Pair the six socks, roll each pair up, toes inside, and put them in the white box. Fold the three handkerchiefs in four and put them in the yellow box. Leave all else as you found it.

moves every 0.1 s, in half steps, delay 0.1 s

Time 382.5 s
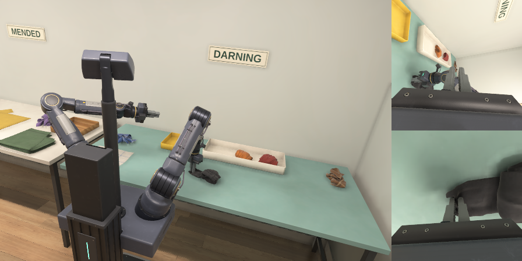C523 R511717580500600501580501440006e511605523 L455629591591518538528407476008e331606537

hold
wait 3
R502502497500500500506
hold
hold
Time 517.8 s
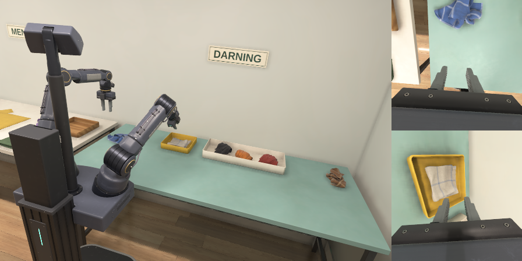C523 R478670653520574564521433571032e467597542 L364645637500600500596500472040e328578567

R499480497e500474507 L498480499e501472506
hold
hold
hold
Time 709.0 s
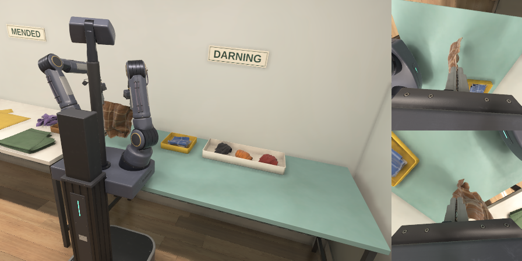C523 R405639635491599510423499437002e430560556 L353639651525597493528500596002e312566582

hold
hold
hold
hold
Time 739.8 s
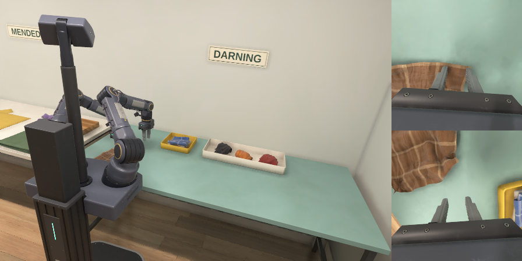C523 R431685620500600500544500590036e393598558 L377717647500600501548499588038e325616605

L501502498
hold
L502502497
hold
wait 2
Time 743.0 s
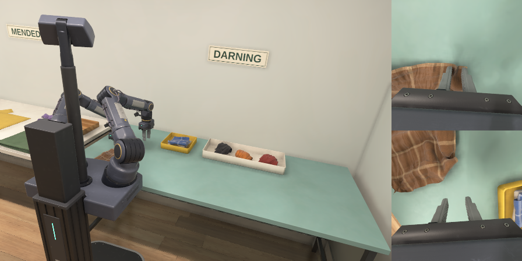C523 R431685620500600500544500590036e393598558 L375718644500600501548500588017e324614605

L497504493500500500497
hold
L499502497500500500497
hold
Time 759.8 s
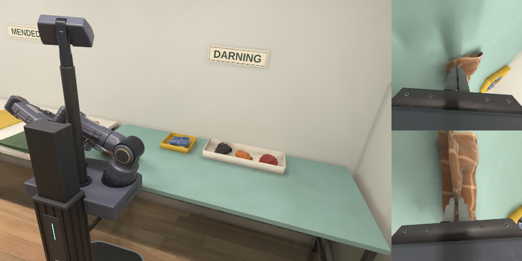C523 R393711602496579562532443575013e356615520 L358711616558575532532443576002e266622569

hold
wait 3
R499484487
R499470476
R501460472499500502500
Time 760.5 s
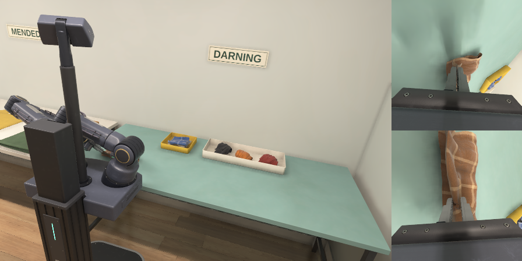C523 R393710601496579561532443575016e356614519 L358711616558575532532443576002e266622569

R506460476496502502500
R509460479491506503500
R511460479482508505500
R514462478478510507500e598380536
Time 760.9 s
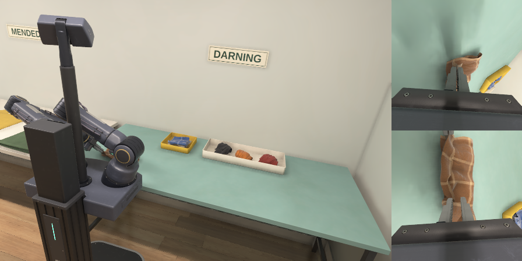C523 R393702597496581559534446577016e361601517 L358711616558575532532443576002e266622569

R518466480478510507500
R518476483480514508500
R517484489485516509500e636424555
R515490495487516508500e562470526
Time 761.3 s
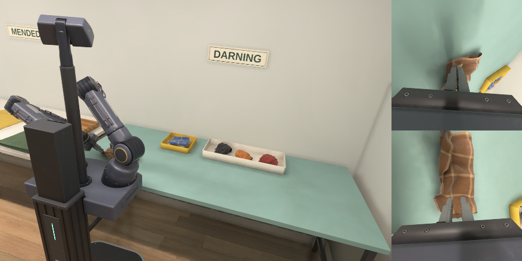C523 R397695593495588546543460581016e385577526 L358711616558575532532443576002e266622569

R517492497487516508500e497502498
R520498492484518506500e468516491
R526498493483520508500e472518499
R530496498483520511500e483514508
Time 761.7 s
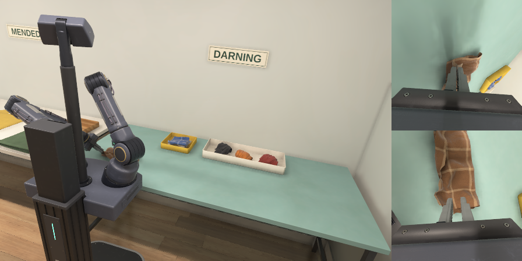C523 R400694592495592538555470578016e390575528 L358711616558575532532443576002e266622569

R533496500483520511500e492514516
R537498502483520511500
R538498504485522509500
R539498506485522509500
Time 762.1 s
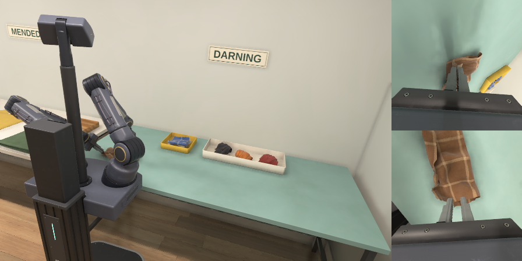C523 R406693593493596527567484572016e389577531 L358711616558575532532443576002e266622569

R541496507483520511500
R542498509483520511500
R542498509485520509500
R534498506488516507500
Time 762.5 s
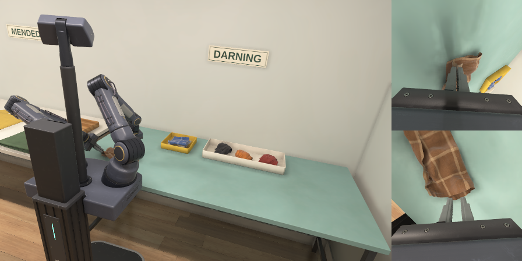C523 R415693595490598517578497562016e392579538 L358711616558575532532443576002e266622569

hold
hold
R499500497
hold
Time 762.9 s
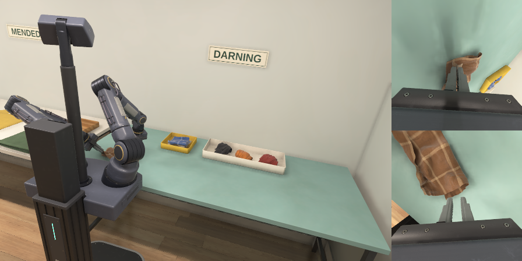C523 R419693596488598513583503556016e394581542 L358711616558575532532443576002e266622569

hold
hold
R500498500
hold
hold
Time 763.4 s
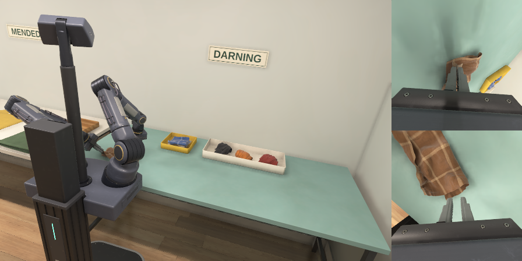C523 R419693596488598513583503556016e394581542 L358711616558575532532443576002e266622569

hold
R490500489498488499520
R480500480498474496500
R473500475497468493500
R475500476498468492500
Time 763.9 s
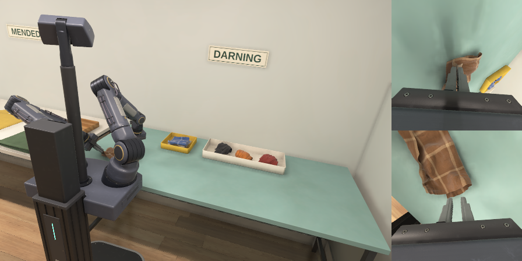C523 R417693594488599511578502563023e393581541 L358711616558575532532443576002e266622569

R475502479500468493500
R477502480499468494500
R479502481497470493500
R480502482497470493500
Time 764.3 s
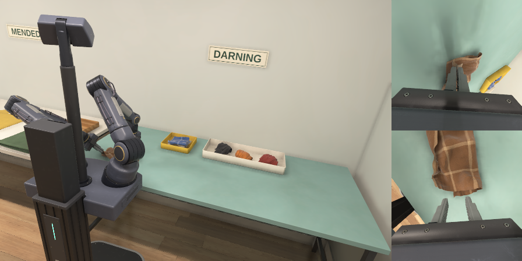C523 R411694590491599507561499579036e390580537 L358711616558575532532443576002e266622569

R479504484499468494500
R479504484499468494500
R479504484497468493500
R479506484497468493500
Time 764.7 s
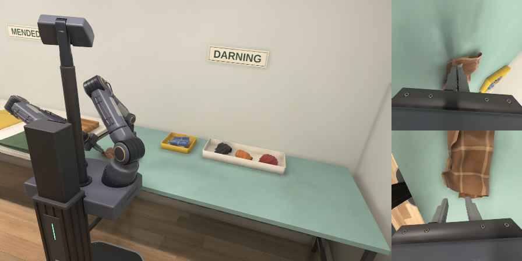C523 R407695587495600504541498591036e387580534 L358711616558575532532443576002e266622569

R479512484498470496500
R477518485498468496500
R480520487498468496500
R482520488498470496500
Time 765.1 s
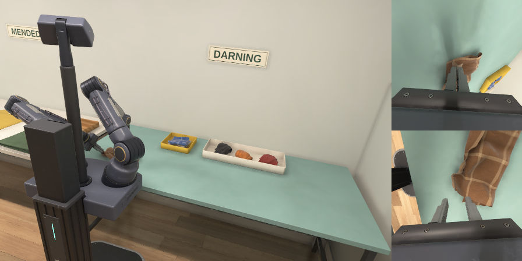C523 R402697584498600501519499598036e385581533 L358711616558575532532443576002e266622569

R491512492498482499500
R498504496
hold
R501498498500500500500
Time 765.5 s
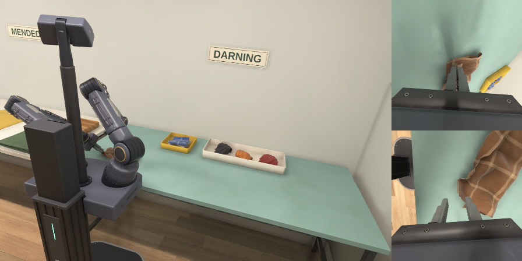C523 R399700583499600500505500600036e384583533 L358711616558575532532443576002e266622569

hold
R501500498
R499512502500496500500
R497524505500490500500
R497530505501488498500
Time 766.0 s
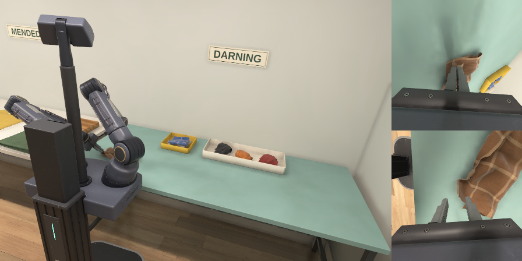C523 R399702583500600500503500600036e383583534 L358711616558575532532443576002e266622569

R499530504501488498500
R502530501
R502530501
R501532498
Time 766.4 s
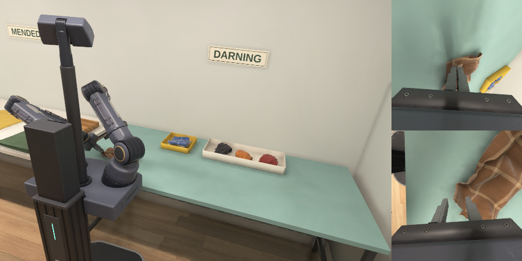C523 R399708585501600500497500600036e383587539 L358711616558575532532443576002e266622569

R501530498
R501518498
hold
hold
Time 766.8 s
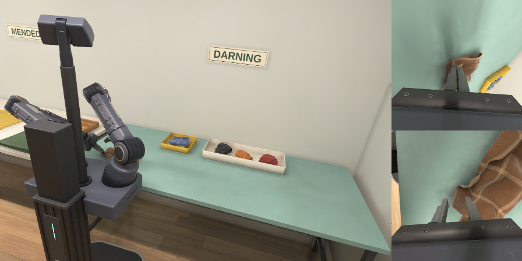C523 R399713585501600500497500600036e382591542 L358711616558575532532443576002e266622569

hold
hold
R501500498500498500476
hold
R501498498500500500500
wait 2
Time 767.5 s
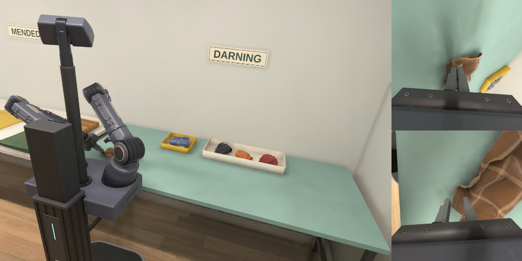C523 R399713585501600500496500600019e382591543 L358711616558575532532443576002e266622569

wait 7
R502500497500500500497
hold
hold
R501498498502500501497
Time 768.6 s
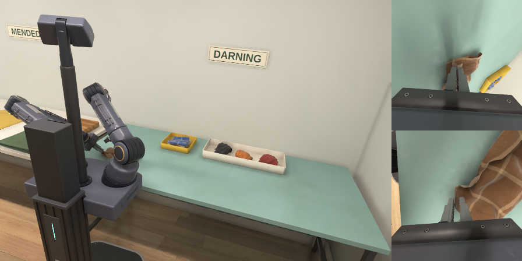C523 R399713585501600500496500600008e382591542 L358711616558575532532443576002e266622569

hold
R501498498500500500497
hold
hold
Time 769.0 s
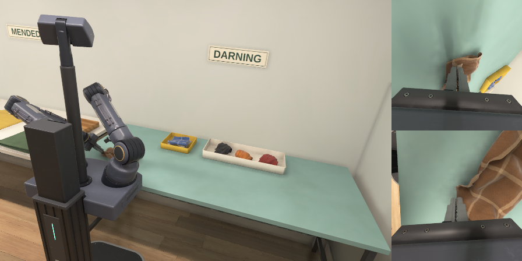C523 R399713585500600500496500600002e383590543 L358711616558575532532443576002e266622569

R501500498500500500506
hold
hold
hold
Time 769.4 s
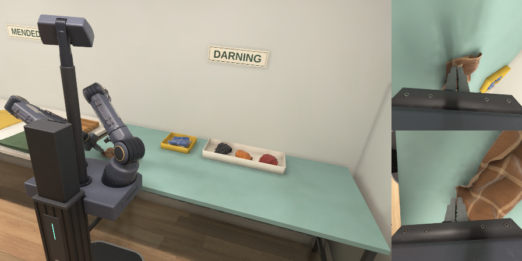C523 R399713585501600500496500600002e382591543 L358711616558575532532443576002e266622569

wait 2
R506486506504502505500 L504488505498500503500
R509472515506504509500 L507478514494498506500
R514466523507504512500 L508474520494498506500
R514468523507504512500 L508476520494498506500
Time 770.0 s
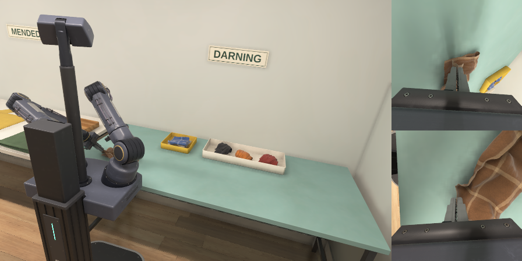C523 R399711586498600502498498600002e385588543 L359709617556577531533445577002e270617571

R512470525507504512500e546474511 L508478520496498507500
R514470526507504512500 L508476520495498508500
R516474527505504510500 L510478521494498506500
R517476528505506510500 L509478523494498506500
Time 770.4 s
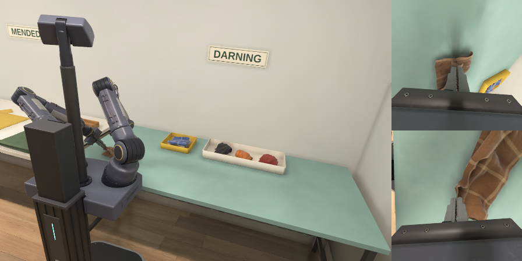C523 R402705592489599506501494600002e394583545 L360704622552581528534450580002e274611574

R516478530507508512500 L509480523492498505500
R516478530507508512500 L509478523491498503500
R516480530505508510500 L511478524491500503500
R518482531505510510500 L511478524491500503500
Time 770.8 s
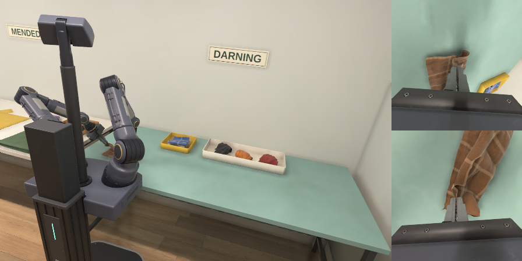C523 R405700599482598511506490599002e402580547 L362700627549584524535456583002e276611577

R519482534505510510500 L511480524491500503500e510516518
R519482534505508510500 L512480525492500502500
R517484533505508510500 L511484524492500502500
R517486533505508510500 L511486524491500503500
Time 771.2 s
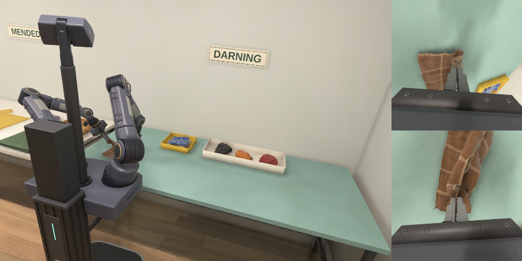C523 R409696606476596515513488598002e408579550 L364696633547586518536463586002e278614580

R518486535503510509500 L511490524491500503500
R518488535503510509500 L511494527491500503500
R519490534501510510500 L510496525491500503500
R519490534501510510500 L511498524490500505500
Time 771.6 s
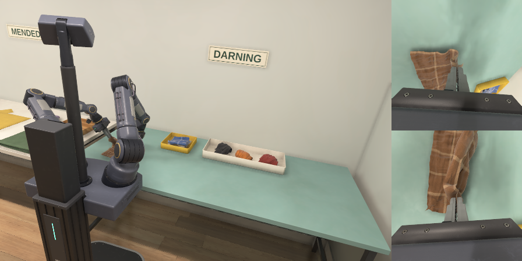C523 R412694613470593519521486597002e413580553 L366694638546588512536470588002e282616585

R519490534499512509500 L511498524488500504500
R517492533499512509500 L510498525489498502500e525524528
R518492535498510511500 L510498525491498503500
R517494533498510511500 L509498523491500503500
